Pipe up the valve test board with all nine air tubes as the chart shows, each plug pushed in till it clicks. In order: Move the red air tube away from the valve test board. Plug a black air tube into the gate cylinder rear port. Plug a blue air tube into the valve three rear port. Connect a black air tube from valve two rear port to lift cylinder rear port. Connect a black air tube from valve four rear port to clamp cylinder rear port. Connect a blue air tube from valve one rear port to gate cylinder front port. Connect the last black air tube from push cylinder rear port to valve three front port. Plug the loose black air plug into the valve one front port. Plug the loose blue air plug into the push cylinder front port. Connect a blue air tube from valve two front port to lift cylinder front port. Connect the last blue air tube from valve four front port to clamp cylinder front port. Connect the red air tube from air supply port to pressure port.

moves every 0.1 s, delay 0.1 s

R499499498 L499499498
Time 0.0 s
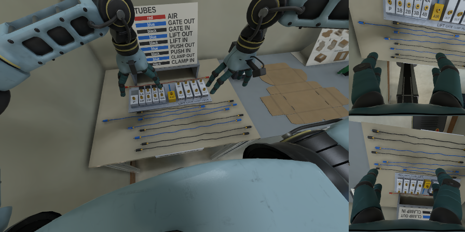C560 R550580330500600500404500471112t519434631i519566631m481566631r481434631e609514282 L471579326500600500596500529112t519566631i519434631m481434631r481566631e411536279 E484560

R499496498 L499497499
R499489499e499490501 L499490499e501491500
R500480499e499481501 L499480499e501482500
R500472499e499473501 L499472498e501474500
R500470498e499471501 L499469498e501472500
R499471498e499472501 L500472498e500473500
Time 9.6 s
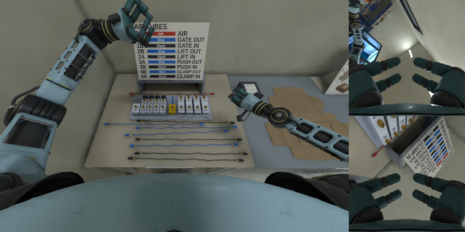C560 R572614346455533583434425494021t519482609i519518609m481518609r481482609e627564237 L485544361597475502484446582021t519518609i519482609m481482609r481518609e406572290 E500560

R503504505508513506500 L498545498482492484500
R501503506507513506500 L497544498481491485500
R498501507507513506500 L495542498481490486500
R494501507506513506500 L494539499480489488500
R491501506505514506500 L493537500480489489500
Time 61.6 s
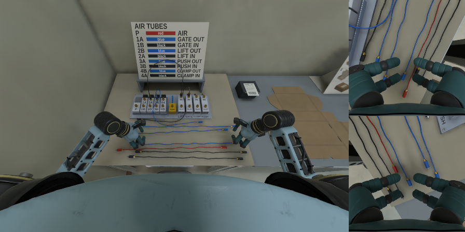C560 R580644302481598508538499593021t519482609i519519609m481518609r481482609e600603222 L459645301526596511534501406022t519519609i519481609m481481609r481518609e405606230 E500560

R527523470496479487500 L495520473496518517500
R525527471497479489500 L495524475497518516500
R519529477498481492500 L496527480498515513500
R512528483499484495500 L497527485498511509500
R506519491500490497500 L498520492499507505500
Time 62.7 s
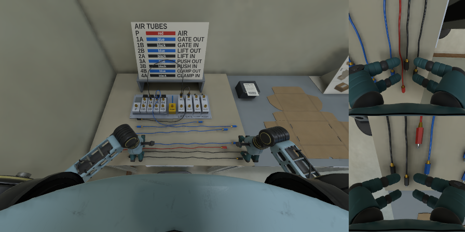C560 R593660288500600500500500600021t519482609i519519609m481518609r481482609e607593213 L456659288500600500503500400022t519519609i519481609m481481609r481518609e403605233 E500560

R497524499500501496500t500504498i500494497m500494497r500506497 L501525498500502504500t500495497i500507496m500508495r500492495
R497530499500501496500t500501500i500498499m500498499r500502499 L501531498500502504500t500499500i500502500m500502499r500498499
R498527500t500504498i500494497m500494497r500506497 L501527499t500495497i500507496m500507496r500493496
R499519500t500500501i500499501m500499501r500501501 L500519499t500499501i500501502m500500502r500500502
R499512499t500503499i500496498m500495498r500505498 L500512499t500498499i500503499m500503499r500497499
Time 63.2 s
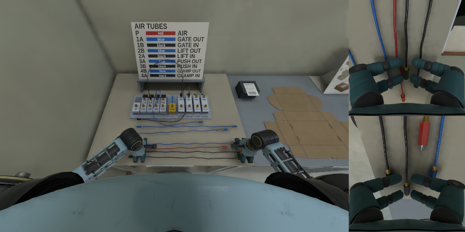C560 R593669288504600500501500600012t519485607i519514607m481513607r481487607e605596215 L456669288496600500501500400012t519514607i519486606m481487606r481513606e405606233 E500560

R500506499t500500501i500502502m500502502r500498502 L500506499t500502502i500498502m500498502r500502502
Rt500500501i500502502 Lt500499500i500502499m500503499r500497499
Lt500500502i500499502m500498502r500502502
Rt500499501
Lm500498502
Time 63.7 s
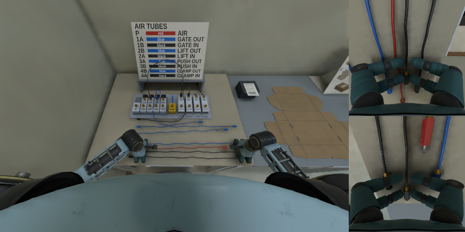C560 R593671288504600500501500600013t519485609i519515609m481514608r481486608e604597215 L456671288496600500501500400011t519514609i519487608m481487608r481512608e406607233 E500560

hold
hold
L499500499
hold
L498500499
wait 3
Rt500505500i500495500m500496500r500505500 Lt500495500i500505500m500505500r500495500
hold
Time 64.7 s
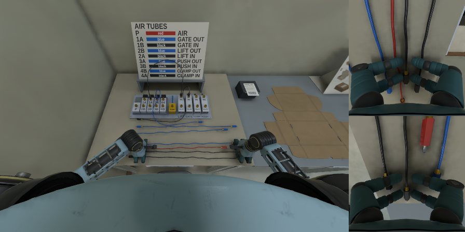C560 R593671288504600500501500600014t519485609i519515609m481515609r481485609e604597215 L456671287496600500501500400012t519514609i519486609m481486609r481514609e405607233 E500560

Rt500505500i500495500m500495500 Lt500495500i500505500m500505500r500495500
Rt500505500i500495500m500495500r500505500 Lt500495500i500505500m500500499r500501500
Rt500505500i500495500m500501500r500500501 Lt500495500i500505500m500500499r500501500
Rt500505500i500495500m500501500r500499500 Lt500499499i500502499m500503498r500497498
Rt500501499i500498499m500496498r500503498 Lt500498497i500504497m500507497r500493497
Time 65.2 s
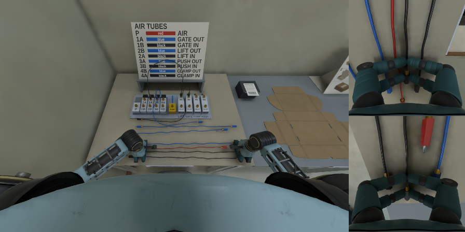C560 R593671288504600500501500600000t519493609i519508609m481511609r481490610e604597215 L456671287496600500501500400000t519507610i519492610m481489609r481511609e405607233 E500560

Rt500502498i500496497m500493497r500506497 Lt500497497
Rt500502497 Lt500497498
Rr500506497
Rt500503498i500496497m500494497
Rt500503498i500495496m500493496r500507496
hold
Rt500504497i500494496m500492495r500508495
Ri500493495r500509494
R499497500t500505497m500491494 L500498500
R499493500t500505496i500492494m500490493r500510493 L500493499
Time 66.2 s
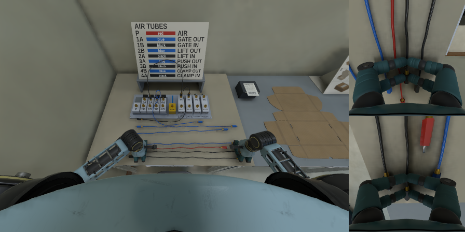C560 R593671288504600500501500600000t519494609i519506609m481510609r481491609e604597215 L456671287496600500501500400000t519507609i519493609m481490609r481510609e405607233 E500560

R499484500500500501500 L500484500500500498500
R500473500500502503500i500491493m500489492r500511492 L500472501500500495500t500497498i500504497
R498460502501505507500t500506496 L500459506500499490500i500505497m500507496r500494496
R496449506501509511500t500506495i500490492m500488491r500512491 L501447513500497484500t500496497i500505496r500493495
R493442511501512514500 L502441521501495480500i500506496m500508495r500492495
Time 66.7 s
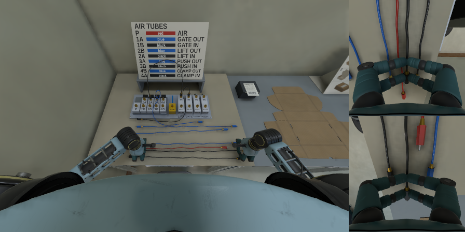C560 R593663288501600500503500600000t519494608i519506609m481510609r481491609e605595214 L456663288501600500501500400000t519507609i519493609m481490609r481510609e403605233 E500560

R490442515501513516500t500507494i500489491m500487490r500513490 L504441527501493478500i500506495m500508494
R488445520502515517500 L506446531502491478500t500495497i500507495m500509494r500491494
R485449523503516517500t500508494i500488490m500486489r500514489 L508452533502490478500t500495496i500507494m500509493
R482453527504516517500t500508493e500509520 L509458535503488478500i500508494m500510493r500490493
R479457530505517516500i500487489m500485488r500515488e504505522 L510463535504487478500t500494495m500511492r500489492
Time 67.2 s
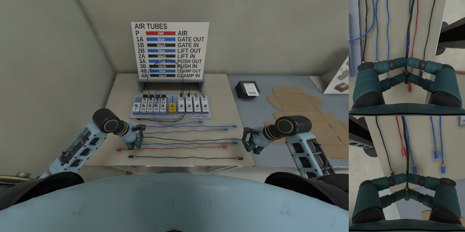C560 R588640295479598505522500597000t519494608i519506608m481509609r481491609e605597216 L459640299530595504511501401000t519506609i519494608m481490609r481509609e400603235 E500560

R476461534505517515500m500484487r500515487e504505525 L510468535504486478500i500509493
R474465537506518514500t500509492i500486488r500516487 L511472534505486479500m500512491r500488491
R471469540507518514500i500486487m500484486r500516486 L511476534506486480500i500510492
R469472544508518514500t500510492m500483486r500517486 L511480533507485481500t500493495m500513490r500487490
R466476547509518514500t500510491i500485486m500483485r500517485 L511483531508485481500t500493494i500511491
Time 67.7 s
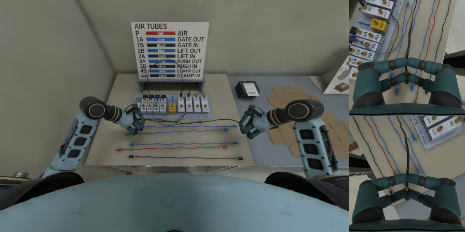C560 R578624309463591519546500589000t519494608i519506608m481509609r481491609e605600227 L464627314555582517530500405000t519506608i519494608m481491609r481509609e406607238 E500560

R465480550510517514500m500482484r500518484 L511486530509485482500m500514489r500486489
R464485551511517514500 L511488529510484482500t500492493i500512490m500515488
R463490552512516514500 L511491528510484483500r500485488
R463495552513515514500 L511493527511483483500i500513489m500515487r500485487
R464499550515514514500 L511494526512483484500t500491493m500516487r500484487
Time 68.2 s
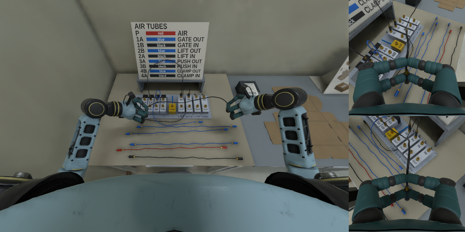C560 R564617330454579540566500575000t519494608i519506608m481509609r481491609e598606240 L469620327568562539550500413000t519506608i519494608m481491609r481509609e415612236 E500560

R467502548516514513500 L511496525512483485500i500514488m500516486r500484486
R469505544517514513500 L511498525513483486500t500491492i500514487m500517485
R472508541517514512500 L511500524513483486500t500490492r500483485
R475511538517513512500 L511502524514482487500i500515486m500518484r500483484
R477514535517513511500 L511503524514482488500r500482484
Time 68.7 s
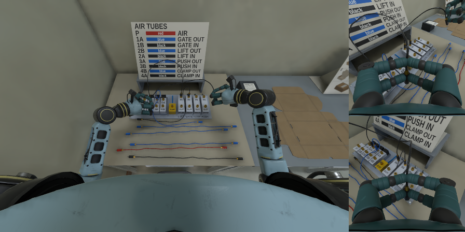C560 R550618351451559564579500561000t519494608i519506608m481509609r481491609e584613245 L474618339567539564569500428000t519506608i519494608m481491609r481509609e428616231 E500560

R480516532518514510500 L511505523514481489500
R482517528518515510500i500485486 L510507523514481491500
R484517525518515509500 L511509523514480492500
R486518523517516507500 L511511524514480493500
R488519521517516506500 L511513525513479493500
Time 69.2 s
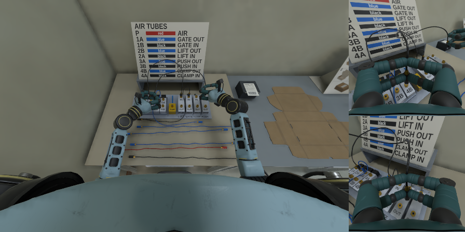C560 R542623365458534584589501545000t519494608i519506608m481509609r481491609e570617243 L478620350552514584585500448000t519506608i519494608m481491609r481509609e441617228 E500560

R490521519516517505500 L510518526511478495500t500490491
R492522517516518504500 L509524526508476497500
R494523516514520503500 L507531528505475499500
R496524516513521502500t500510491 L507536531502475500500
R498524515511519501500 L507536531499478501500
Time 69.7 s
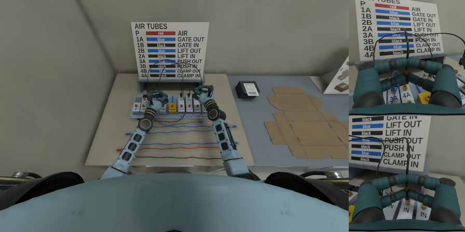C560 R539631374478511597597500522000t519494608i519506608m481509609r481491609e561617245 L481627363523498597597499477000t519506608i519494608m481491609r481509609e439617239 E500560

R499522514508516501500 L507532528497483501500
R499516511505512500500 L505524520497489501500
L503514511
hold
hold
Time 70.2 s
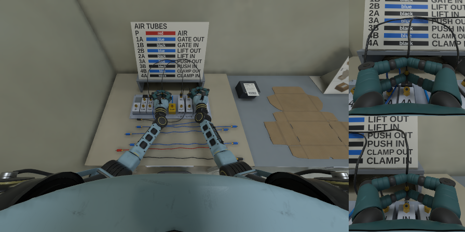C560 R538640380499500600600500501000t519494608i519506608m481509609r481491609e555615253 L482640373500499600600500500000t519506608i519494608m481491609r481509609e449615253 E500560

hold
R500500499
hold
hold
R500504498 L500504498
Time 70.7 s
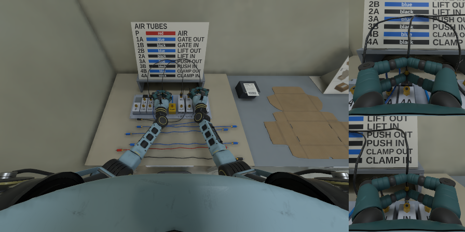C560 R539640380500500600600500500000t519494608i519506608m481509609r481491609e555615254 L482640374500500600600500500000t519506608i519494608m481491609r481509609e450615254 E500560

R500509497 L501508498
R500511497 L500510498
R500510498 L500509499
R500509499 L499508499m500518483
R500508499 L500507499
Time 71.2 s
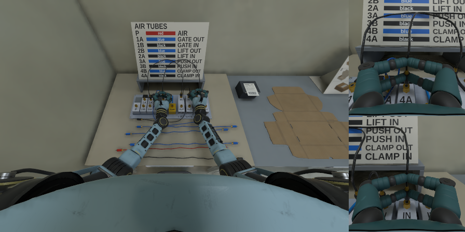C560 R539643379500500600600500500000t519494608i519506608m481509609r481491609e556615255 L483643373500500600600500500000t519506608i519494608m481491610r481509610e450615255 E500560

L500506499
R500505499
hold
hold
hold
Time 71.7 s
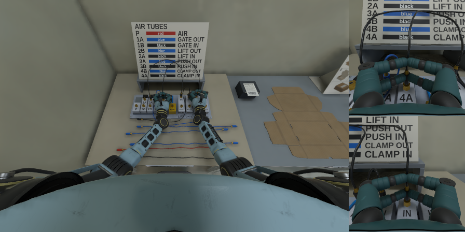C560 R539645380500499600600500500000t519494608i519506608m481509609r481491610e557615258 L483644374500499600600500500000t519506608i519494608m481491610r481509610e450614258 E500560

hold
R500508500 L500507500
R500512501 L500511501
R500515502 L500514501
R501516502 L500515502
L500513502
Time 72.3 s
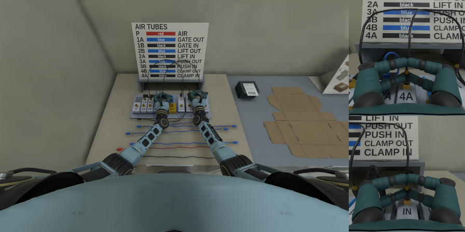C560 R539646381500499600600500500000t519494608i519506608m481509609r481491609e557614261 L483646375499499600600500501000t519506608i519494608m481491610r481509610e450614260 E500560

R501512500 L500511501
hold
hold
R500506501 L500505501
R500501501t500505495i500491491m500488489r500512489 L500501501t500495495i500509491m500513489r500488489
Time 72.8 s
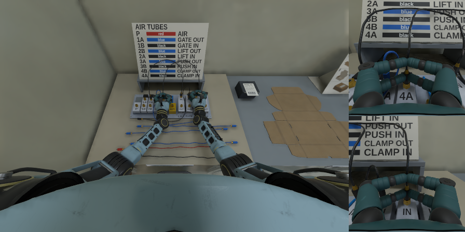C560 R539646382500499600600500500000t519494608i519506608m481509609r481491610e558614262 L483646376500499600600500500000t519506608i519494608m481491610r481509610e450614262 E500560

R500500501t500495499i500503498m500499496r500501496 L500500501t500505499i500497498m500501496r500500496
R500500498t500489501i500512501m500508499r500492499 L500499498t500511501i500488501m500492499r500508499
R500499487500499500500t500488502i500513502m500510500r500490500 L500498487500502500500t500512502i500486502m500490500r500510500
R501496474499497500500m500510501r500490501 L499495475499504500500i500490502m500490501r500510501
R502490462495492500500m500505501r500495501 L495491463497509500500m500496501r500505501e475510458
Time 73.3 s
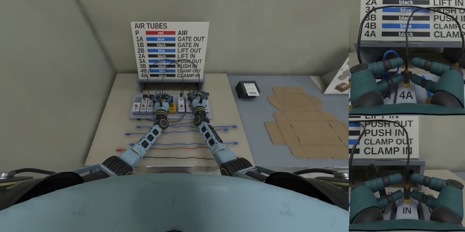C560 R538646378499501600600500501016t519483609i519516609m481516608r481484609e557615255 L483646372501501600600500499017t519517609i519484609m481484609r481516609e449614255 E500560

R502486457490487499500m500501500r500499500 L492487458495515500500t500501500r500501500
R503486460487484499500 L489486460494520501500
R504488466485483498500 L487487464493522501500
R506491471483484497500 L485489467493522502500
R508492474482485496500 L484489468492522503500e501496458
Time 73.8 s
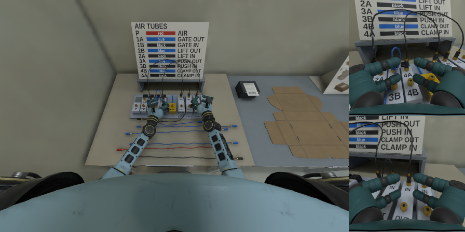C560 R540642363481517597598500519021t519481609i519519609m481519609r481481609e560618237 L479642357523510597597500477021t519519609i519481609m481481609r481519609e439617238 E500560

R510493475481486494500 L483490466491521504500e507495462
R512494475481487494500 L481492465489520505500e500495469
R513495476481488493500e506500498 L481496465487518507500
R514495477480489492500 L481497467486517508500
R516495478480489491500 L483498468486516510500
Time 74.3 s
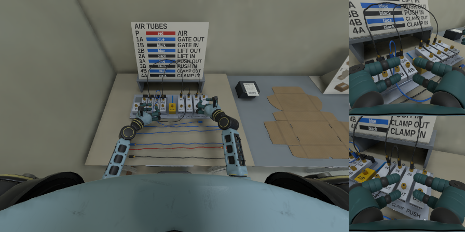C560 R543640353466544583593500538021t519481609i519519609m481519609r481481609e560617230 L473639343548526584587500450021t519519609i519481609m481481609r481519609e438616222 E500560

R518495478480489491500 L484499469485515511500
R519496477481489490500 L486500470485514512500
R521496477482488490500 L486500471485514512500
R522497476482488489500 L487501473485513513500
R523497476482487489500 L487501474486513514500
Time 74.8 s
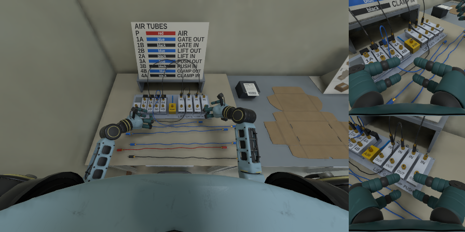C560 R551639343462568562585499552021t519481609i519519609m481519609r481481609e568617233 L467639330558550564574501433021t519519609i519481609m481481609r481519609e428613218 E500560

R523498476483486489500 L488502476486513514500
R524500476484485489500 L488503476487513515500
R524500475486484488500 L488503477487513515500
R525502475487483488500 L489504478488513516500
R524502474488483488500 L489504479488514516500
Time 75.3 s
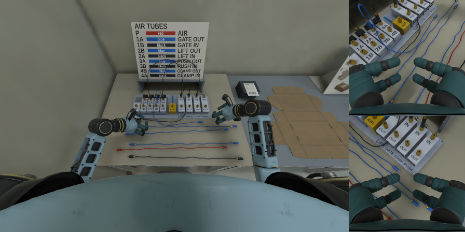C560 R561639332465586538573499569021t519481609i519519609m481519609r481481609e581615238 L462641319555572542561501421021t519519609i519481609m481481609r481519609e417611221 E500560

R524504475489482488500 L489505480489514517500
R523505475490481488500 L489506481490514517500
R522507474491481488500 L489506481491514517500
R521508474492480488500 L489508481491514517500
R520510474493480489500 L489508482492514517500
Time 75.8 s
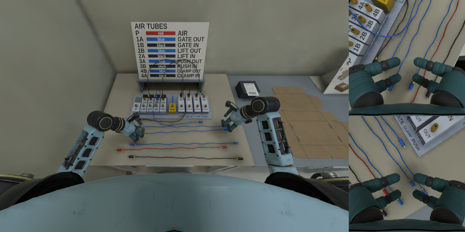C560 R571642321474595517552499585021t519481609i519519609m481519609r481481609e592610239 L457644311542588521544501410021t519519609i519481609m481481609r481519609e409608228 E500560

R519511474494480489500 L488510483493514518500
R519513473495480489500 L489511483493514518500
R518515473496479489500 L488512483494515518500
R517518473496479489500 L488514483495515517500
R515522473497479489500 L488518484496516517500
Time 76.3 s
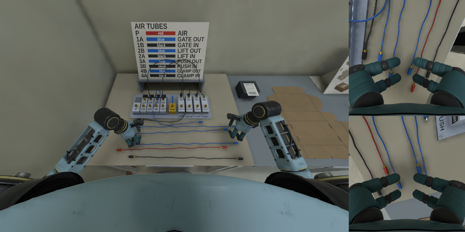C560 R579647310486599504525499597021t519481609i519519609m481519609r481481609e600605234 L452649303520598506524501403021t519519609i519481609m481481609r481519609e403605234 E500560

R514525474498480490500 L489521485497516516500
R511527478499483491500 L491524488498513513500
R507527484500488493500 L493525491499510510500
R503519491500493496500 L496518495
R501510495 L498510497500503502500
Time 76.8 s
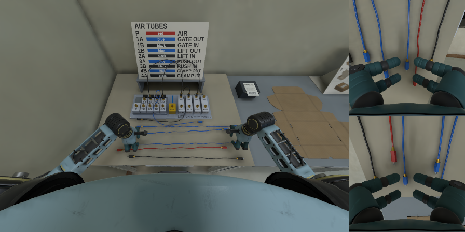C560 R584658301499600500500500600021t519481609i519519609m481519609r481481609e605600228 L448658298501600500505500400021t519519609i519481609m481481609r481519609e401604237 E500560

hold
hold
hold
R499512499500500498500t500504500i500496500m500496500r500504500 L499512499500501502500t500496500i500504500m500504500r500496500
R498524498500499496500t500503498i500496498m500496498r500504498 L499524499500502504500t500497499i500504498m500504498r500496498
R498530499500499496500t500503500i500497500m500497500r500503500 L499530500500502504500t500497500i500503500m500503500r500497500
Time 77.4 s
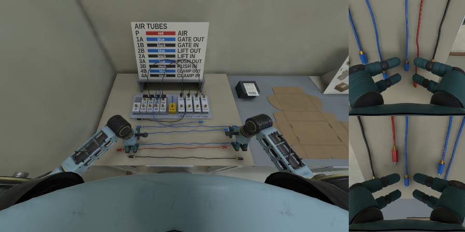C560 R584660301500600500499500600020t519482609i519518609m481518609r481482609e605600227 L447660298500600500503500400020t519518609i519482609m481482609r481518609e402604237 E500560

R499526499t500503499i500496498m500496498r500504498 L500526499t500497498i500505498m500505497r500496498
R499519499t500499501i500500501m500501501r500499501 L500518499t500500501i500500501m500500501r500501501
R500512498t500500501m500500501r500500501 L500512499t500500501r500500501
R500506498i500501501
R500502499
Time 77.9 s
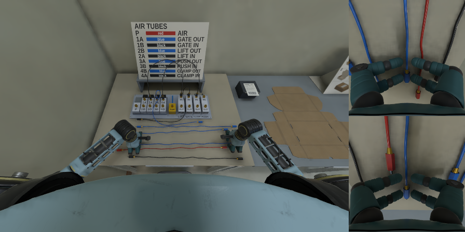C560 R584671300504600500498500600014t519485609i519515609m481515608r481485608e603602228 L447671298496600500501500400013t519515609i519486609m481486609r481515608e404606237 E500560

hold
hold
hold
Rt500505499i500495500m500495500r500505500 Lt500495500i500505500m500505500r500495500
hold
Rt500505500i500495500m500495500r500505500 Lt500495500i500505500m500505500r500495500
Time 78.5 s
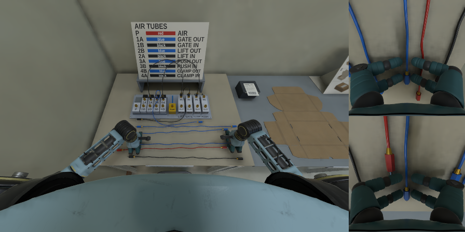C560 R584671301504600500498500600012t519486609i519514609m481514609r481486609e602603228 L447671298496600500501500400012t519514609i519486609m481486609r481514609e404606237 E500560

Rt500505500i500495500m500495500r500505500 Lt500495500i500505500m500505500r500495500
Rt500505500i500495500m500501500r500499500 Lt500495500i500505500m500500499r500501500
R500500499t500504500i500495500m500501500r500499500 Lt500495500i500505500m500500499r500501500
Rt500501499i500498499m500496498r500504498 Lt500499499i500502499m500504498r500496498
Rt500502498i500496497m500493497r500507497 Lt500498497i500504497m500507497r500493497
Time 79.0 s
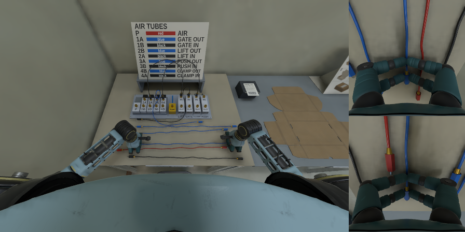C560 R584671301504600500498500600000t519494609i519507610m481511609r481489609e602603228 L447671298496600500501500400000t519506610i519492610m481489609r481511609e404606237 E500560

Li500504496
Lt500497498
Ri500496497 Lt500497498i500504497m500507496r500494496
Rt500503498m500493496r500507496 Li500505497r500493496
Ri500495496r500507495 Lt500496497i500505496m500508495r500492495
Rt500504497i500494496m500492495r500508495 Li500506496
Ri500494495m500491494r500509494 Li500506495m500509494r500491494
R500499499i500493495 L500499499t500495497i500507495
R500495499t500505496i500493494m500490493r500510493 L500495499t500495496m500510493r500490493
R500488499500501500500i500492494 L499488499i500508494
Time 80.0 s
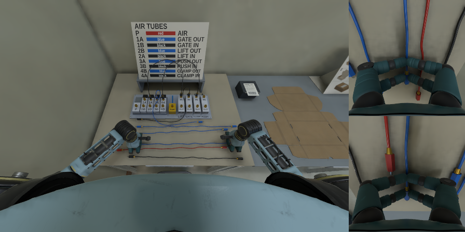C560 R584671300504600500498500600000t519494609i519507609m481509609r481491609e602603228 L447671298496600500501500400000t519506609i519493609m481491610r481509610e404606237 E500560

R499477500500503502500i500492493m500489492r500511492 L499477500500498498500t500494495i500509493m500511492r500489492
R497466500500506504500t500506496i500491493 L499467501500495496500m500512491r500488491
R492456503501512508500t500506495m500488491r500512491 L499454505501491492500i500510492
R488451505501516510500i500490492m500487491 L498446509501488488500t500493495m500513491
R483452508502519512500t500507494m500487490r500513490 L498443513502486485500t500493494i500511491m500513490r500487490
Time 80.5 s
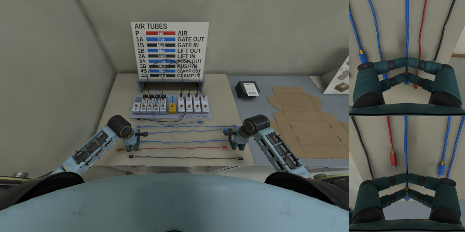C560 R582659301498600501507500600000t519494608i519506608m481509609r481491609e604601227 L447659299502600501507501400000t519506609i519493608m481491610r481509610e402604237 E500560

R480458510502520513500i500489491m500486489r500514489 L498446516502485484500m500514489r500486489
R478464512503520513500 L499451518503484484500t500492493i500512490
R476470513503520513500t500508494i500488490m500485488r500515488 L500456520504484484500m500515488r500485488
R475474514504520513500t500508493i500488489 L501459522505484484500i500513489m500515487
R473477516505520513500i500487489m500484487r500516487 L501462524505483485500t500491493m500516487r500484487
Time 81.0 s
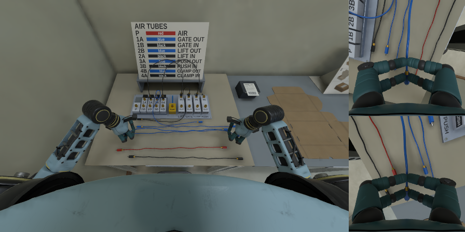C560 R573643306481598507534500594000t519494608i519506608m481509609r481491609e599605229 L447637307524597508529501404000t519506608i519494608m481491610r481509610e401603237 E500560

R472481517507519513500t500509492i500487488m500484486r500516486 L502465526506483485500t500491492i500514488m500516486r500484486
R471483519508519513500i500486488r500517486 L503469528507483485500m500517486r500483486
R470486520509518514500i500486487m500483485r500517485 L504472530508483486500t500490492i500514487m500517485r500483485
R469488522510517514500t500510492i500485487 L504475532508483486500t500490491i500515486m500518484r500482484
R469491523511516514500t500510491i500485486m500482484r500518484 L505479534509483487500
